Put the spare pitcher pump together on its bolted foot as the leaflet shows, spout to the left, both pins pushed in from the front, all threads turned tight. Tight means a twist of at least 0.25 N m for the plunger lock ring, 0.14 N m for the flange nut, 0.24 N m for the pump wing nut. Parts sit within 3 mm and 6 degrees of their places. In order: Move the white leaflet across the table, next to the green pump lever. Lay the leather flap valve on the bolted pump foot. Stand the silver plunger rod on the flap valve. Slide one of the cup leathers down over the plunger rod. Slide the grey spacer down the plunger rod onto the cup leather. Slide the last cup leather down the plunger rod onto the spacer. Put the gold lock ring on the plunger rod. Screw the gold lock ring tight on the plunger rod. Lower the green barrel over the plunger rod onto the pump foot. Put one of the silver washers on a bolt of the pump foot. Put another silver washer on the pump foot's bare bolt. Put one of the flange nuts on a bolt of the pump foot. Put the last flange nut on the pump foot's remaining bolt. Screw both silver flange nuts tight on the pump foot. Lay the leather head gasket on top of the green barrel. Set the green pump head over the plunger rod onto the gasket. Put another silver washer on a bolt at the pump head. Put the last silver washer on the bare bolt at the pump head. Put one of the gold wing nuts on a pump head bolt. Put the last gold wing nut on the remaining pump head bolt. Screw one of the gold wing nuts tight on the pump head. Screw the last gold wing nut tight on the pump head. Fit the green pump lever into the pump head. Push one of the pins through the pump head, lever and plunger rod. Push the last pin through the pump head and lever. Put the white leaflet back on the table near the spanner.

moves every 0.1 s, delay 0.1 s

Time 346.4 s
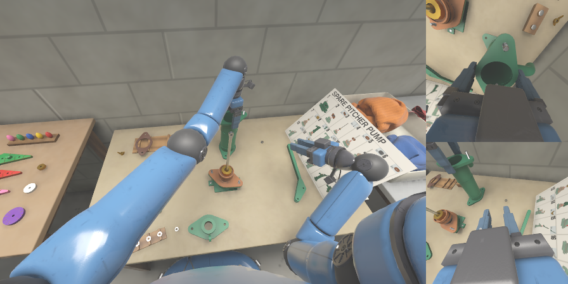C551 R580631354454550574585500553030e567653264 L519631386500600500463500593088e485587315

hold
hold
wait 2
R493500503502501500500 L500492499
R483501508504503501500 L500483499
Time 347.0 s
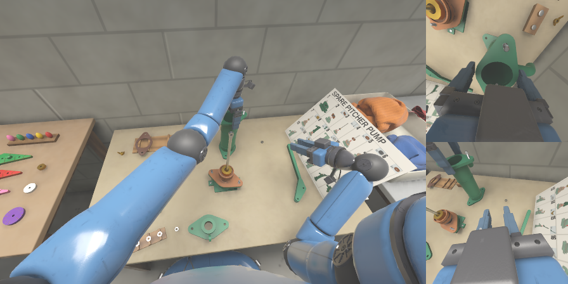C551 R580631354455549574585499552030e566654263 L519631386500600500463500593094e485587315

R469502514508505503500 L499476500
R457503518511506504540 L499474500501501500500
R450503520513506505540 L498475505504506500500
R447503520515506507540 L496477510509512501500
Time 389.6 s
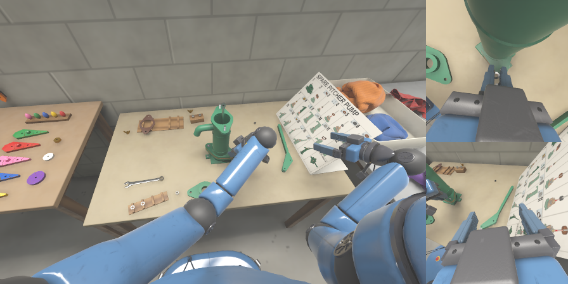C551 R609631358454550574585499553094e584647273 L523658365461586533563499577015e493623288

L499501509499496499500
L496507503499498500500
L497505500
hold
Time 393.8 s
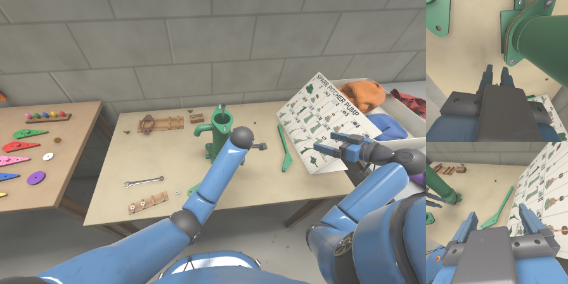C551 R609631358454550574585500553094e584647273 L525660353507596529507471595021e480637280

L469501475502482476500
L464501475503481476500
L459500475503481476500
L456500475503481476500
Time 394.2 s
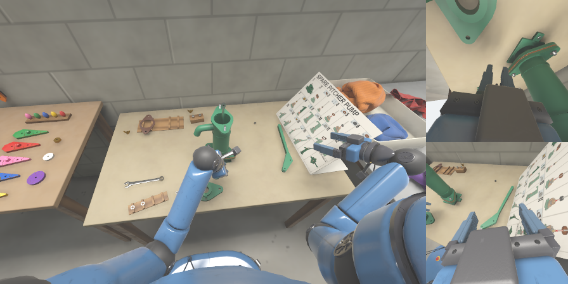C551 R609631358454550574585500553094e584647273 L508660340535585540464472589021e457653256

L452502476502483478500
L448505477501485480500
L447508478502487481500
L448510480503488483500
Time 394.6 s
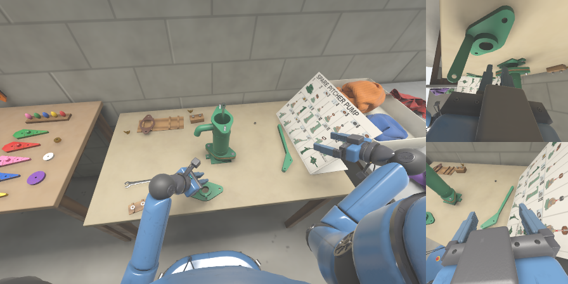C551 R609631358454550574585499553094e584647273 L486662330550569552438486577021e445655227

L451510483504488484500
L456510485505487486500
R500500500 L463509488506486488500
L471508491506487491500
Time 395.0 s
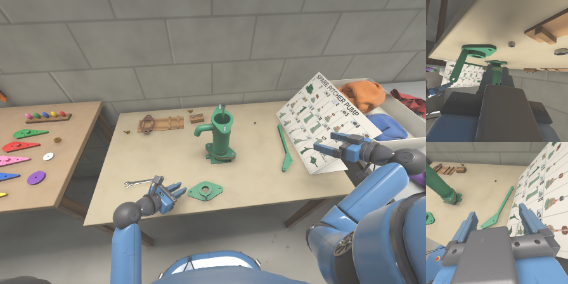C551 R609631358454550574585499553094e584647274 L469665323553555565424497565021e450652210

L481509496504491494500
L491509500502495497500
L496506501
L499503500500499500500
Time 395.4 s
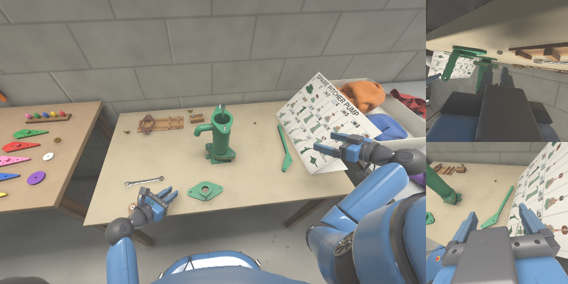C551 R609631358454550574585499553094e584647273 L462668322549547574417500555021e458648203

hold
hold
hold
L501505502500498500500
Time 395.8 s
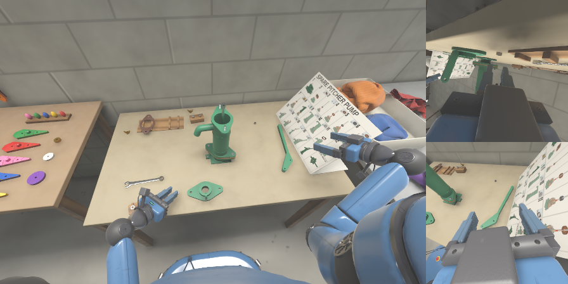C551 R609631358454550574585499553094e584647273 L461669322548547574416500555021e458648202

L503510504500497500500
L504512505500497501500
L504513506500498501500
L504511505500499500500
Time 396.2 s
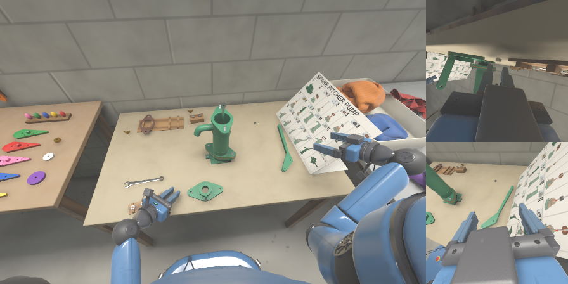C551 R609631358454550574585499553094e584647273 L463674324545547576414499551021e455648201

L503508504
hold
hold
L500500500500500500495
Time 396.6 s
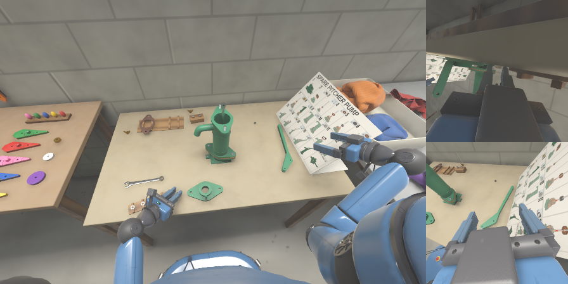C551 R609631358454550574585499553094e584647273 L464676325545547576414500551021e454649202

hold
hold
L500500500500500500495
hold
L500500500500500500496
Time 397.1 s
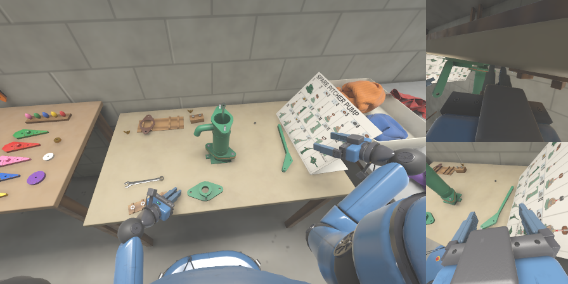C551 R609631358454550574585499553094e584647273 L464676325545547576414500551013e454649202

hold
hold
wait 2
L499496500
L500491501
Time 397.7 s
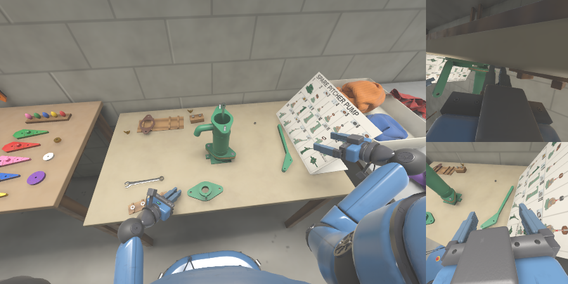C551 R609631358454550574585499553094e584647273 L464676325545547576414500551012e454649202

L503484508500502500500
L507479518500504500500
L515484534500508500500
L523491549500512499500
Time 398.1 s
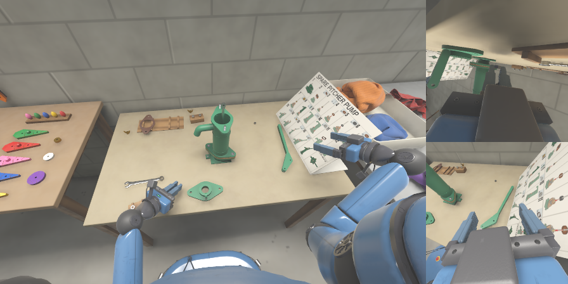C551 R609631358454550574585499553094e584647274 L466669331548547574416500555012e452651207

L527490555501514499500
L528486554501514500500
L526480551500513500500
L523476548499512500500
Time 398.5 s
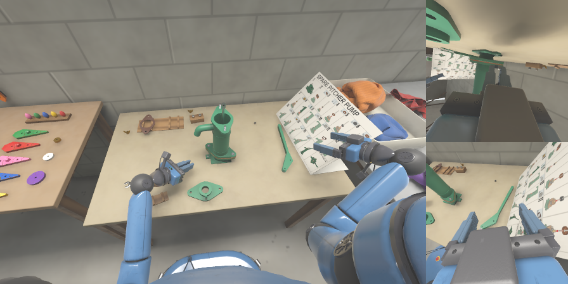C551 R609631358454550574585499553094e584647273 L479662357564546561431500572012e446655244

L520480540500510501500
L518487532500507501500
L514495521500504500500
L508501510
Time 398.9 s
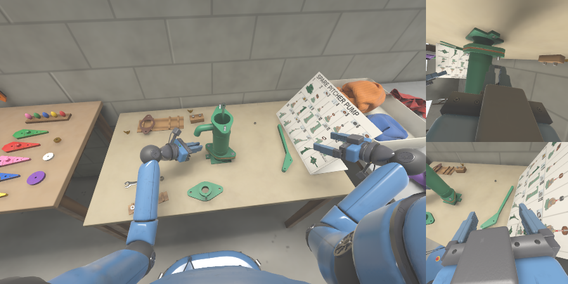C551 R609631358454550574585499553094e584647273 L487657372571547553440500580012e446651264

L504502503500500500500
L501501501
hold
hold
hold
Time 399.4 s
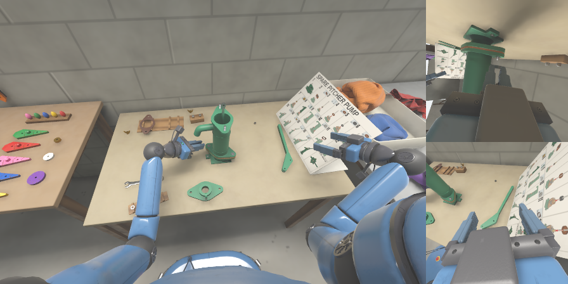C551 R609631358454550574585499553094e584647273 L488657373571547553440500580012e447651265

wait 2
L504500503
L509501506
L512502508
L513502510
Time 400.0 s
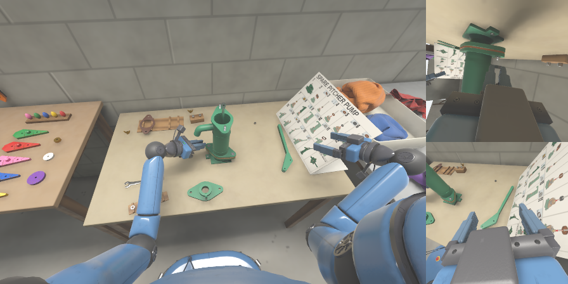C551 R609631358454550574585499553094e584647273 L490658375571547553440500580012e447650266

L513501510
L512502509
L508504506
L503506502
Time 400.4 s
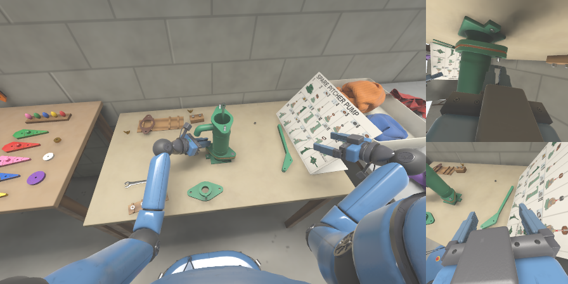C551 R609631358454550574585499553094e584647273 L496659379571547553440500580012e449649270

L500506500
L500505499
L500504499
L500503500
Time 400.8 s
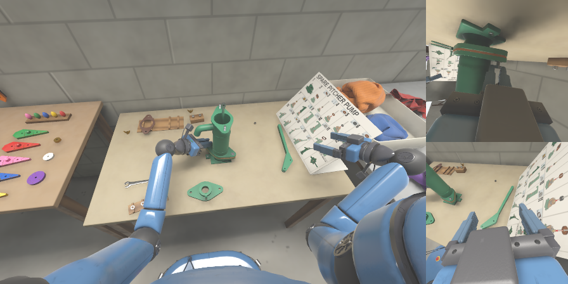C551 R609631358454550574585499553094e584647273 L497661379570547553440500580012e449649270

hold
hold
hold
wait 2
L500502500500504500500
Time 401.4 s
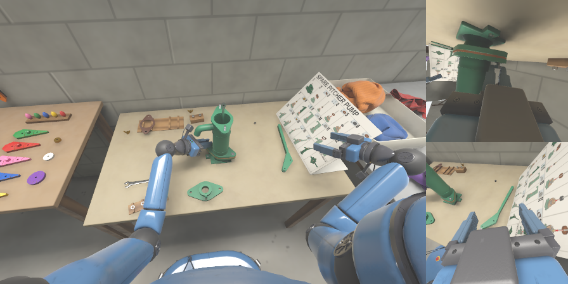C551 R609631358454550574585499553094e584647274 L497661380571547553440500580012e449649270

L501502500500510500500
L501502499499517501500
L501503499499523501500
L501502499500526501500
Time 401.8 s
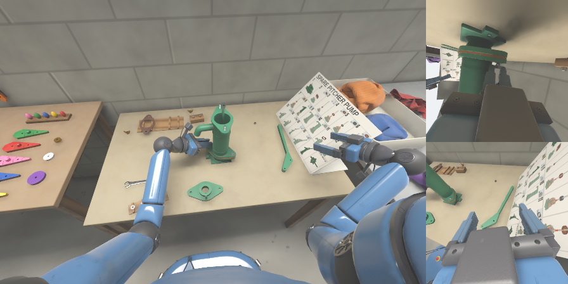C551 R609631358454550574585499553094e584647274 L497661379580547538457500590012e448644280

L501502499500527501500
L501502499500525500500
L501502499500520500500
L501502499500514501500
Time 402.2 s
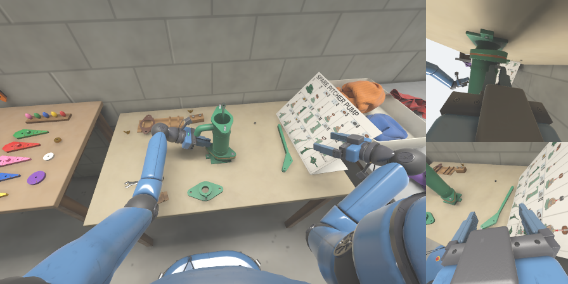C551 R609631358454550574585499553094e584647274 L497661379588547508491500600012e446635294

L501502499500508501500
hold
hold
L501502500500501500510
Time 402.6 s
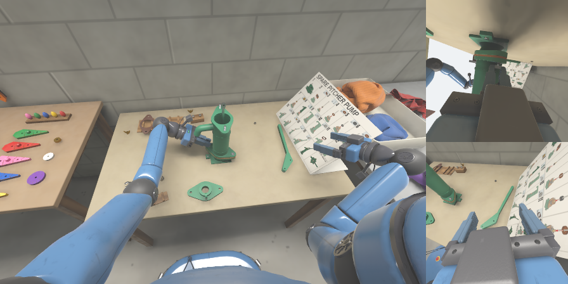C551 R609631358454550574585499553094e584647273 L497661378588547496505500600012e446628301

L501502500500501500506
L501502500500500501500
hold
hold
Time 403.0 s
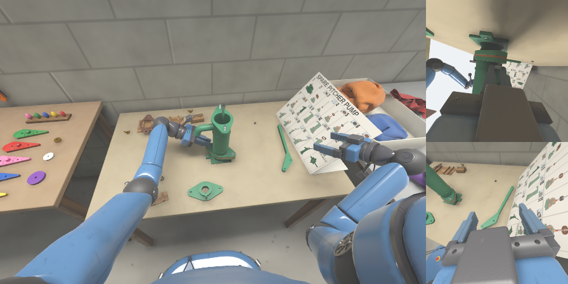C551 R609631358454550574585499553094e584647273 L497662378588547495506500600022e446628302

hold
hold
hold
hold
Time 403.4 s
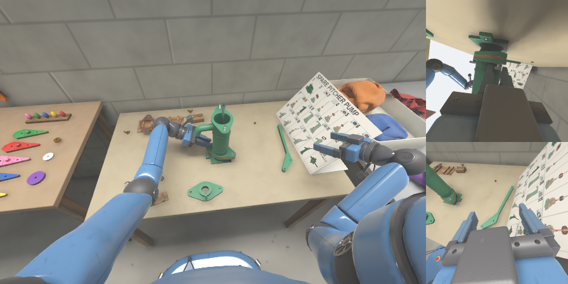C551 R609631358454550574585499553094e584647273 L498662378588548495506500600018e446628302

hold
R494503504499500500500 L493496500
R486508510499499500500 L485492500
R475514519498498499500 L476491500501500501500
R465520526497497498500 L470493499504501505500
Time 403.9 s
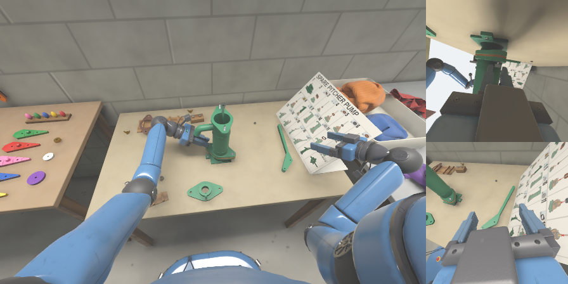C551 R604633361453551572584500554094e581648275 L493660379588548495506500600018e443628301

R459523529497496498500 L461502494510503513500
R457524530497496498500 L452512489515505520500
R457524531497497498500 L447516487517505523500
R457524531497497498500 L445516486519505524500
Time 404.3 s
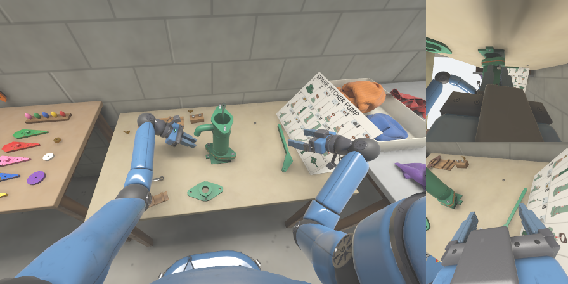C551 R588643373451555567581500559094e575648277 L477661376577563500511487599018e440632297

R456524531497496497500 L443513484520505525500
R456524531497496497500 L442510482519505525500
R456523531497496498500 L441506480518505525500
R456523531497497498500 L441503478517505526500
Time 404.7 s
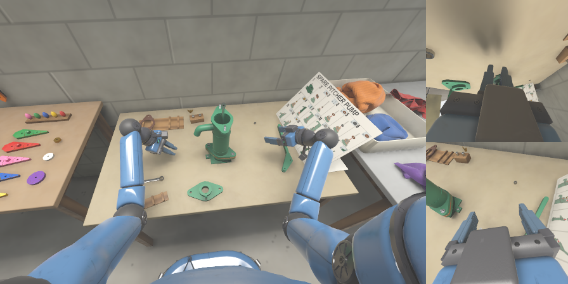C551 R569654387449560562577500563094e569648283 L452667369550585518526466590018e437642284

R457522530498497497500 L441499475516506527500
R459520528498496497500 L441495472514507528500
R465516523498497498500 L443491470511507528500
R472513517499498498500 L444489468510507529500
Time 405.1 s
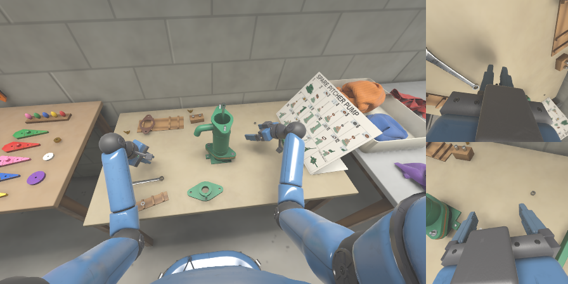C551 R547665401448565555573500568094e562644293 L423666356512592538553462576018e437651264

R481508511499499498500 L445488468510507529500
R489504507 L445487469509506528500
R495502503 L447486470509506527500
L450486470509506526500
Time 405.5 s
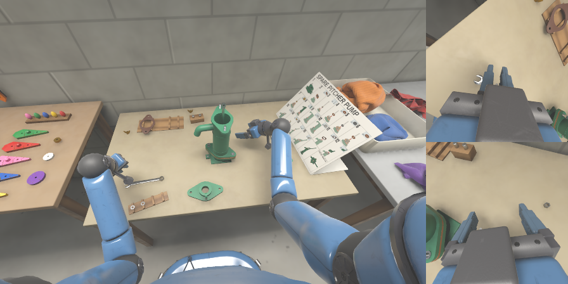C551 R540668406448567554572500569094e560642296 L398660342479583552573478565018e441655248

L459487473507504523500
L469488478505503519500
L479491485503502514500
L487494491502500508500
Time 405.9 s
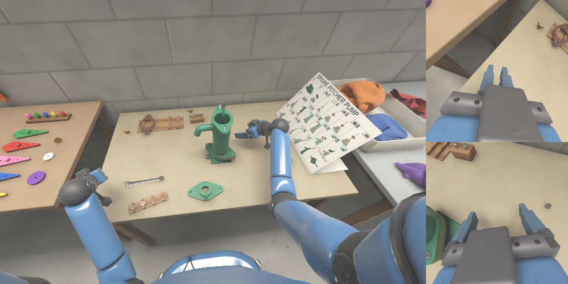C551 R540668406448567554572500569094e560642296 L382655331459567561581497559018e446656237

L494497496501500504500
hold
hold
hold
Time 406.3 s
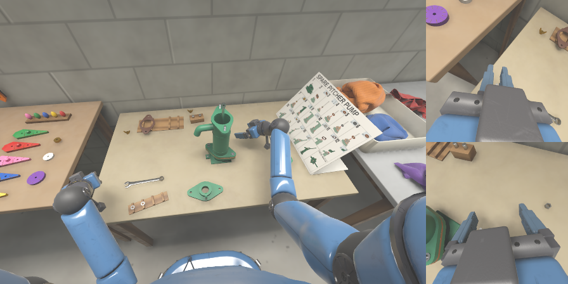C551 R540668406448567554572500569094e560642296 L380654329455564562581500558018e447656236

B502497500
B508490500
B517480500
L502499502 B525470499
B529464499
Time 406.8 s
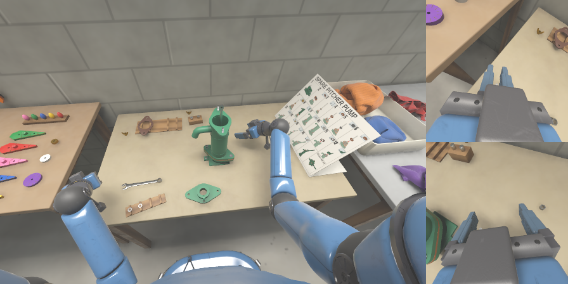C551 R540667406449567554572499569094e563642299 L380654330455564562581500558018e450656239

B530464499
R500499500500499500500 B528467499
B522473499
B515481500
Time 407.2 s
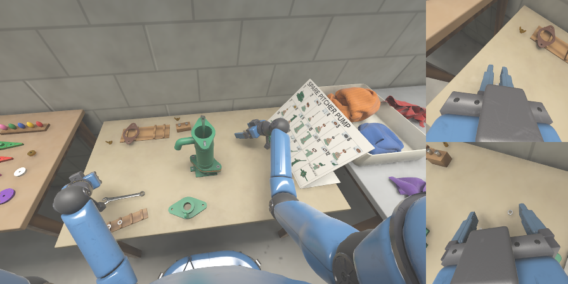C551 R539669406448567553572500570094e560642297 L379654329455564562581501558018e447655237

hold
hold
hold
hold
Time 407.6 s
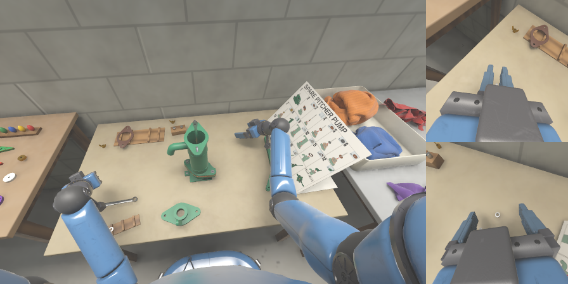C551 R540668406448567553572500570094e560642296 L379654329455564562581500558018e447656236

hold
hold
hold
hold
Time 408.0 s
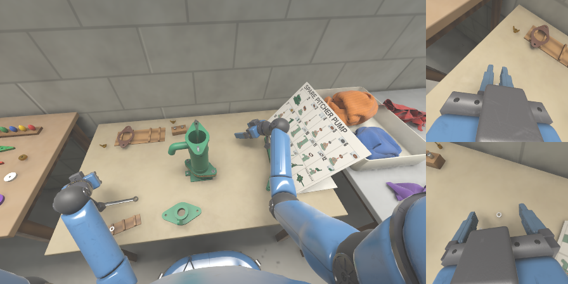C551 R539668406448567553572500570094e560642296 L379654329455564562581501558018e446656236

L499500499
hold
R500500500500500500460
R501501500500500500460
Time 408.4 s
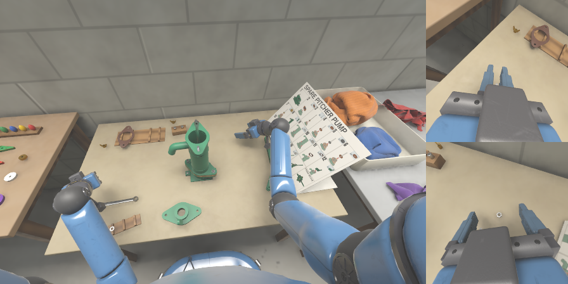C551 R540668406448567553572500570094e560642296 L379654329455564562581500558018e447656236

R502501499500500500460
R502500499500500500460
R501500500500500500460
R500500500500500500464
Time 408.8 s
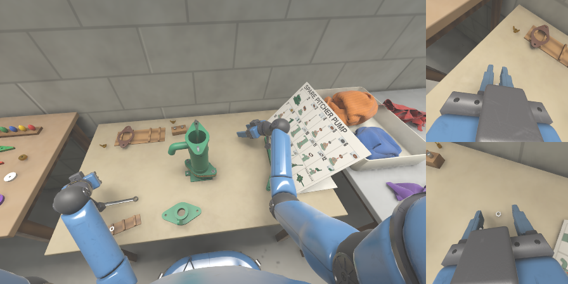C551 R540669406448567553572500570058e560642296 L379654329455564562581500558018e447656236

hold
hold
hold
hold
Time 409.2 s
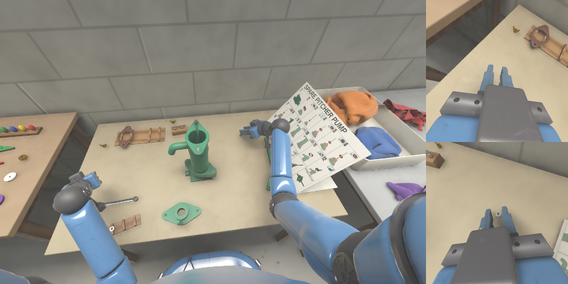C551 R540669406448567553572500570022e560642296 L379654329455564562581500558018e447656236

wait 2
R498505502
R496510503
R495512504500499500500
R495513505
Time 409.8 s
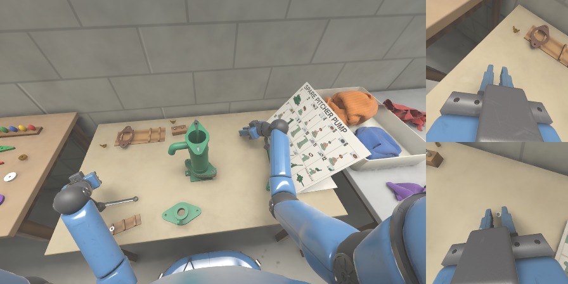C551 R539671406448567553572500570022e560642297 L379654329455564562581500558018e447656236

R496511504
R498508502
R499504501
hold
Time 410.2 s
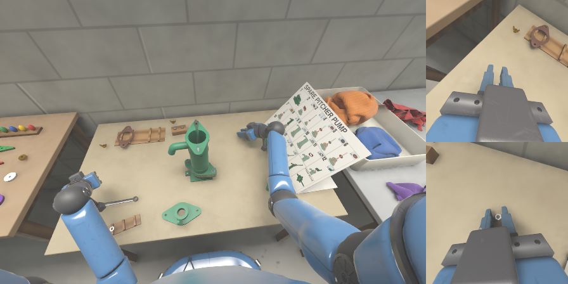C551 R538676408448567553571500570022e559641298 L379654329455564562581500558018e447656236

hold
R500500500500500500495
hold
hold
hold
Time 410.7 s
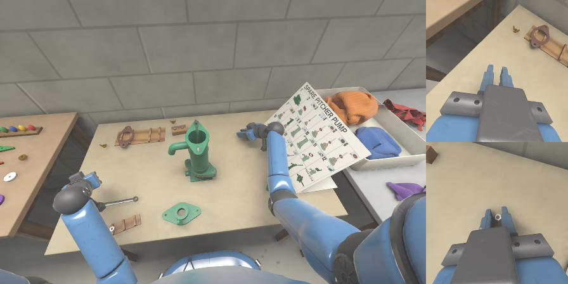C551 R537676408448567553571500570017e559641298 L379654329455564562581500558018e447656236

R500499499500500500495
hold
R500500500500500500496
hold
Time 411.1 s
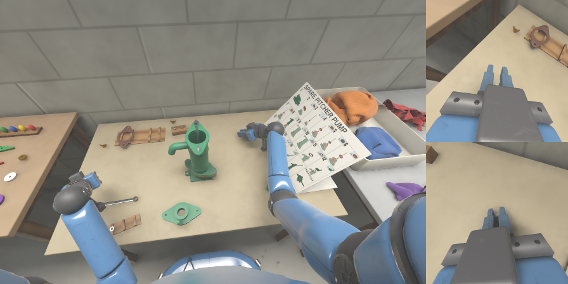C551 R537676408448567553571500570012e559641298 L379654329455564562581500558018e447656236

hold
hold
R500496500
R500492499
R498485496499499500500
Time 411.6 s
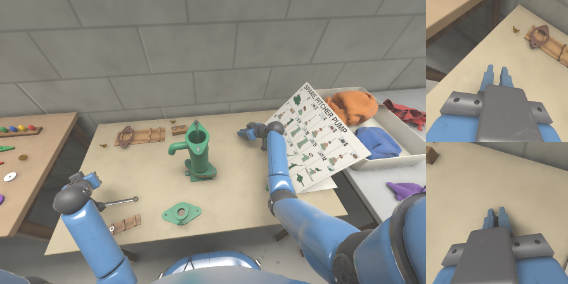C551 R537675408448567553571500570012e559641298 L379654329455564562581500558018e447656236

R493480490499496500500
R483483475500490500500
R474490459500485501500
R470493450500482501500
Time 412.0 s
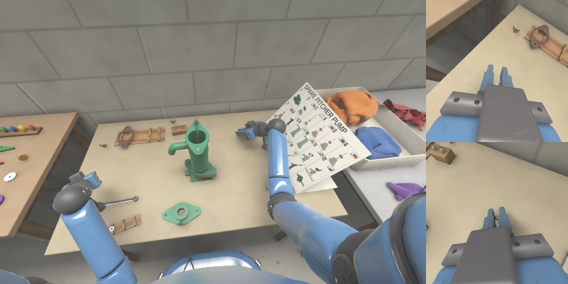C551 R531668397441567545561500579012e558644293 L379654329455564562581500558018e447656236

R469494447500481500500
R469492447500482500500
R469488448499483500500
R469484450499484500500
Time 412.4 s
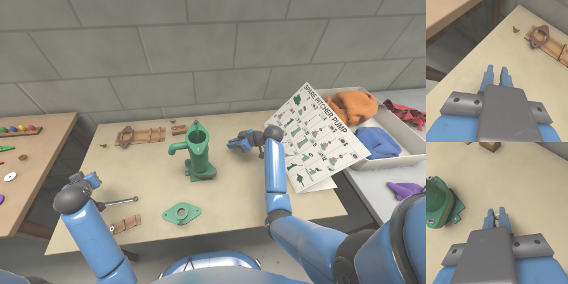C551 R517664374432568528538500592012e555649282 L379654329455564562581500558018e447656236

R469481452500484501500
R471481453501484502500
R475484454501485502500
R480491460500487501500
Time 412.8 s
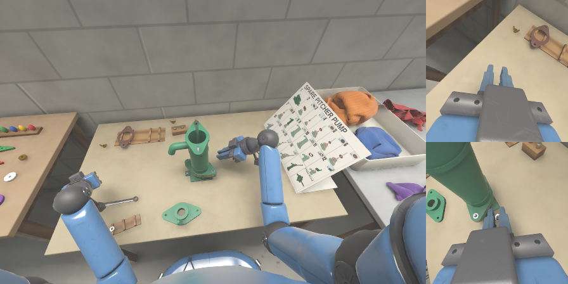C551 R506657355427567515519499598012e553652276 L379654329455564562581500558018e447656236

R484499468499490500500
R489504480499493500500
R493506491499496500500
R497504497
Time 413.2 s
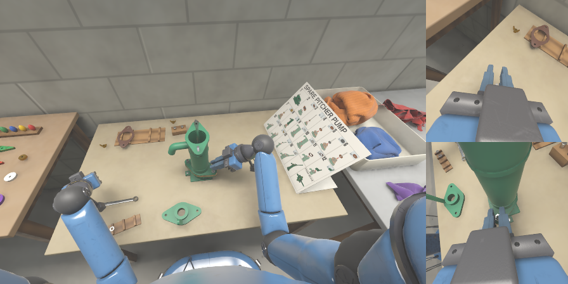C551 R500657344426567504506500600012e552653270 L379654329455564562581500558018e447656236

hold
hold
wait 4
R500503499
R499506499
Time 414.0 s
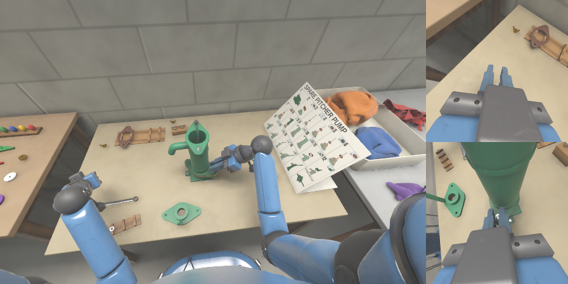C551 R499658343426567504505500600012e551653269 L379654329455564562581500558018e447656236

R499506500
R499506500
R500506500
R500505500
